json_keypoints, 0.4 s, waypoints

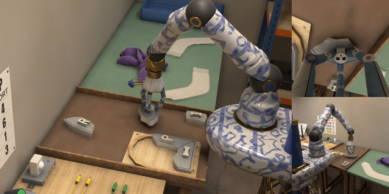R 463 -114 63, -1 0 -100, -11 -99 0, 32, tips 0 -24 146, 23 13 146, -19 11 146. Base. Camera 255 1440 1083, 13 -84 -53, -98 -20 9
{"arm": {"points": [464.5, -114.0, 183.4, 466.1, -88.4, 63.3, 460.3, -140.5, 63.5], "thumb": [0.0, -23.8, 145.9], "index": [23.1, 13.2, 146.2], "middle": [-19.2, 11.0, 146.2]}, "base": [0.0, 0.0, 0.000]}

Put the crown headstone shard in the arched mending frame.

{"arm": {"points": [464.9, -114.1, 204.5, 465.4, -95.9, 84.4, 461.2, -133.1, 84.6], "thumb": [0.0, -16.0, 142.8], "index": [11.9, 6.8, 141.8], "middle": [-9.5, 5.3, 141.8]}, "base": [0.1, -0.1, 0.000]}
